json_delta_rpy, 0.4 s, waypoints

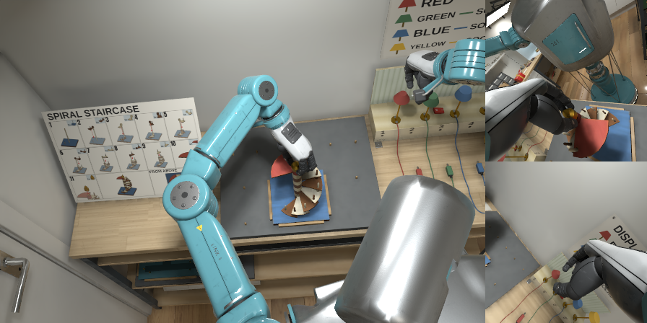R 501 -213 1142, 0 0 -100, 100 0 0, 16, tips 15 25 124, 15 69 125, 7 44 74. L 480 68 1008, 0 -1 -100, 82 57 0, 15, tips 14 -31 125, 24 -61 126, 6 -61 125. Base. Camera -28 191 1953, 51 0 -86, -24 -96 -14

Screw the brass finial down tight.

{"right": {"position": {"x": -0.6, "y": 0.4, "z": 0.7}, "thumb": {"thumb_x": 0.2, "thumb_y": 0.3, "thumb_z": 0.0}, "index": {"index_x": -0.1, "index_y": -0.7, "index_z": -0.1}, "middle": {"middle_x": -0.1, "middle_y": -0.3, "middle_z": -0.4}}, "left": {"position": {"x": -0.8, "y": 0.5, "z": -0.8}, "rotation": {"roll": 0.4, "pitch": -0.1, "yaw": -2.3}, "grip": 0.00, "thumb": {"thumb_x": 1.5, "thumb_y": -12.1, "thumb_z": -3.1}, "index": {"index_x": -1.2, "index_y": 6.6, "index_z": -2.0}, "middle": {"middle_x": -0.2, "middle_y": 3.8, "middle_z": -1.5}}, "base": {"forward": 0.1, "left": 0.0, "turn_left": 0.0}}
